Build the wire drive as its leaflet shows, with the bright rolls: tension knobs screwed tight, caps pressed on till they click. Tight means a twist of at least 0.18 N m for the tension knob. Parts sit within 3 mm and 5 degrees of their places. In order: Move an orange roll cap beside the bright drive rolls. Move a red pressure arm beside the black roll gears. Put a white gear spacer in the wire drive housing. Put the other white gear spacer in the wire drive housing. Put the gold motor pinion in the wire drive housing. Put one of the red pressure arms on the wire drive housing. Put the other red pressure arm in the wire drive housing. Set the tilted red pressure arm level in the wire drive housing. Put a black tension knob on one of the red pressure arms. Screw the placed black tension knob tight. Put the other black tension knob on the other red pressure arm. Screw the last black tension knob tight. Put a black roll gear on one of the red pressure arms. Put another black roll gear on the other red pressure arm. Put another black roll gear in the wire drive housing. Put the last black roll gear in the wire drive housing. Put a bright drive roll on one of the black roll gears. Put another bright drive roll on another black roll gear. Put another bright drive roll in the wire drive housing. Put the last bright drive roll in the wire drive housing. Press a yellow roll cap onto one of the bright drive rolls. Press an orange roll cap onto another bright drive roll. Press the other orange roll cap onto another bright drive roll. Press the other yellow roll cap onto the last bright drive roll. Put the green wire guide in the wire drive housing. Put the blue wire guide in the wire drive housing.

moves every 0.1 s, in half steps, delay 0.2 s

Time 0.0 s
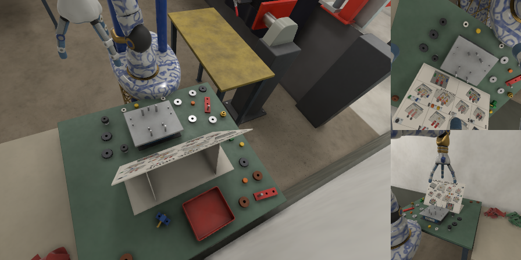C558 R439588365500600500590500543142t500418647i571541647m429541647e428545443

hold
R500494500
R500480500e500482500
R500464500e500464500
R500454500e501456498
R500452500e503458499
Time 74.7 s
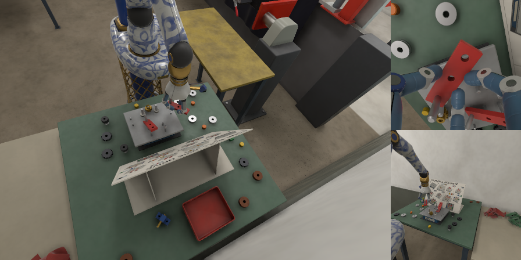C558 R495652366500600501449501414027t500473646i515512643m486512644e462539423

R456498465499554502500
R459506467499540502500
R471512478500522500500
R485514489500508500500
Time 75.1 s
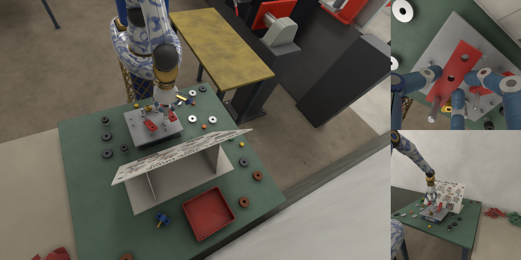C558 R484651358500600500413500451027t500473646i515512643m486512644e461540420

R495508497
hold
R500498500
hold
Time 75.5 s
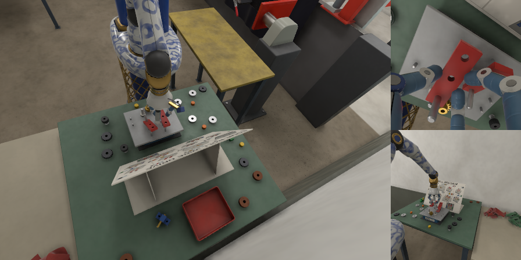C558 R481653356500600500410500457027t500473646i515512643m486512644e461541419

R500500500
R498504499502502497500
R498508496506502494500
R498512496506502494500
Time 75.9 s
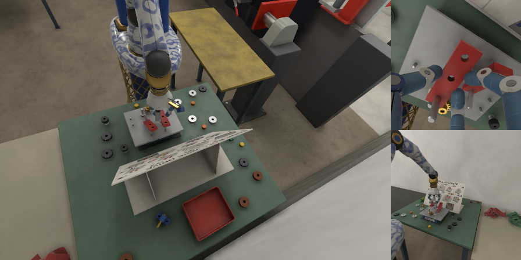C558 R481653356500600500410500457027t500473646i515512643m486512644e461541419

R499516497
R500522500e496510484
R500528500e498510483
R500532500e501512482
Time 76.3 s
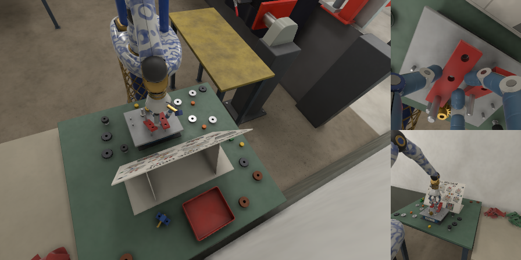C558 R481657355503600503409504458027t500473646i515512643m486512644e459543415

R500532500
R500526500
R500520500t500507498i497496499m503496499
R500514500t500503500i499498500m501499500
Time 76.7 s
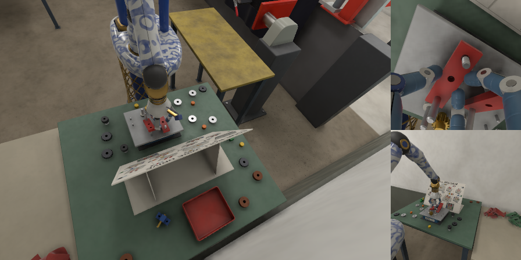C558 R481663355503600503409505458027t500473646i514512643m486512643e460545412

R500508500t500499500i501500500m499500500
Rt500499500m499500500
Rt500498500i502500500m498501500
Rt500498500i503501500m497501500
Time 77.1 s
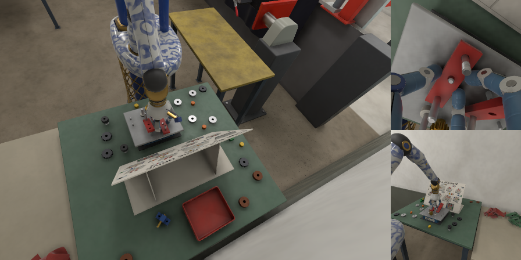C558 R481666355504600503409505458029t500471647i515513644m485513644e460547411

Rt500497500i503501500m497501500
Rt500497500i503501500
hold
R502490501t500498500i501500500
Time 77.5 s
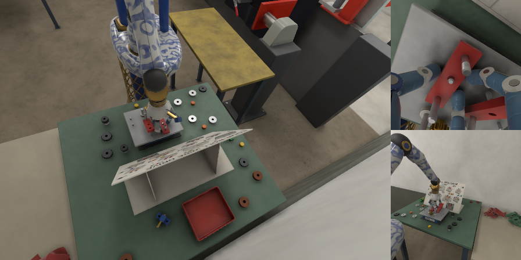C558 R481666355504600503409505458034t500469646i518514644m483514644e460547411

R500476500t500497500i501500500m498501500
R499456502t500499500i504501501m495502501
R497442501496500500500t500501500i506502502m493502502
R492444502486502496500i507502502m493501502
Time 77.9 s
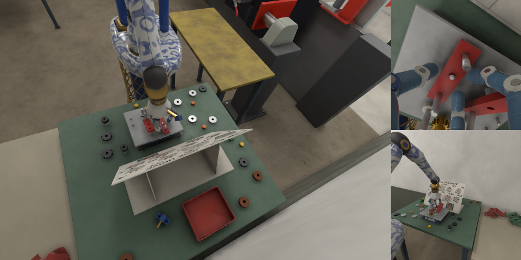C558 R481661355504600503409505458039t500466646i520514644m481515644e460544413

R484454504477502491500m494501501
R472464504470502487500i504500501m496500501
R463472504469504486500
R454484503469504486500
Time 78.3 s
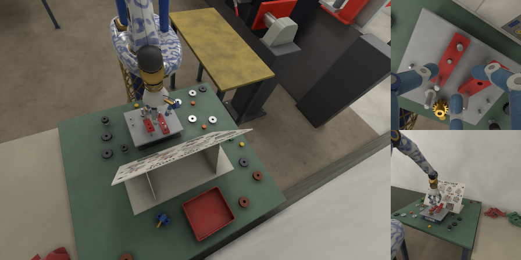C558 R478650355509599487409503459047t500468646i526516646m473516646e455536425

R452496502469502486500
R457508503472502488500
R466516503477502491500
R477518500487502495500
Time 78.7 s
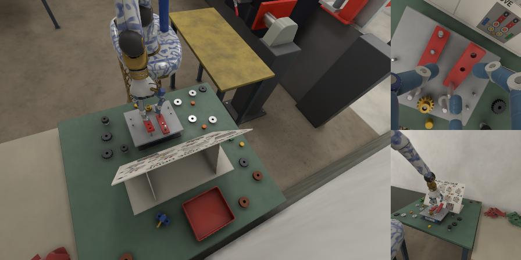C558 R469648355517593467408503460048t500468646i528516646m472516647e450533433

R486516501492502498500
R496510500497500498500
hold
hold
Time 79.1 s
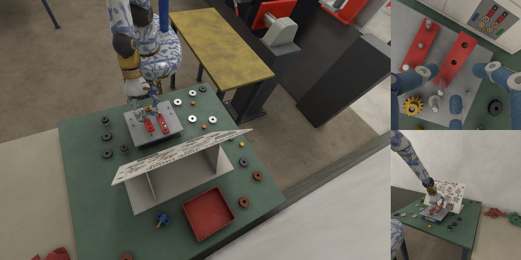C558 R465652355519589458408502462048t500468646i528516646m472516647e443533434

hold
R505506496497498501500
R506512490
R508522486
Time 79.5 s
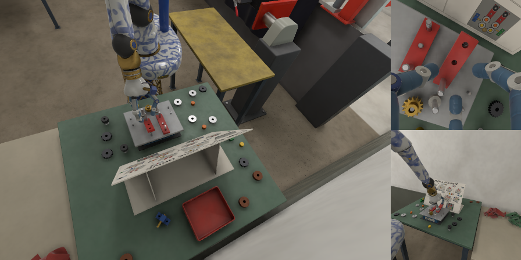C558 R465652355520588458408502461048t500468646i528516646m472516647e442533433

R509530484498500499500
R506528485
R504520489
R504514493
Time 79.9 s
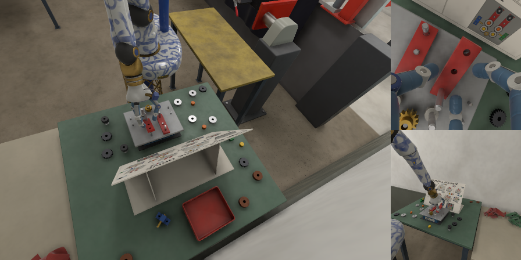C558 R467657352520588457408502461048t500468646i528516646m472516647e440536428

R503508495
R502504497
hold
hold
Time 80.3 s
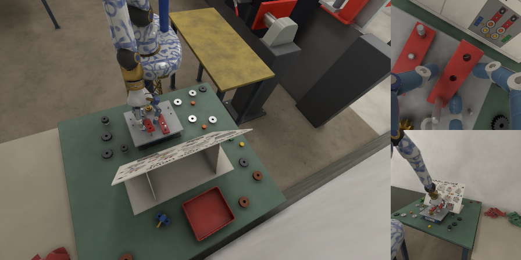C558 R467660350520588456408502461048t500468646i528516646m472516647e440538423

Rt500502500i498499500m502499500
Rt500504500i496498500m504498500
Rt500504500m504498500
Rt500504500i496498500m504497500
Rt500504500i496497500m504497500
Rt500499500i496497500m504498500
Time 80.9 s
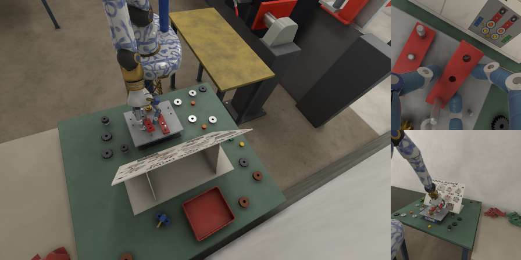C558 R467660350520588456408502461042t500471646i525515647m475515647e440538423

Rt500503499i496497498m504498498
Rt500507497i493495496m508495496
Rt500511496i490493495m510493495
Rt500511496i492493496m507494496
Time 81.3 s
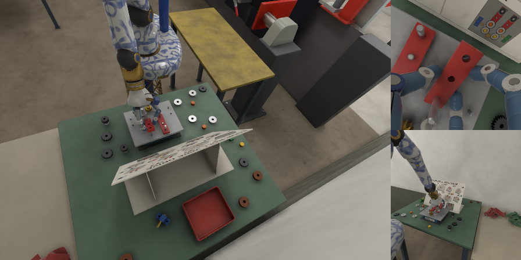C558 R467660350520588456408502461036t500472647i522514646m479513646e440538423

Rt500511496i494493497m505494497
Rt500512496i497493498m503493498
Rt500511496
R500498500
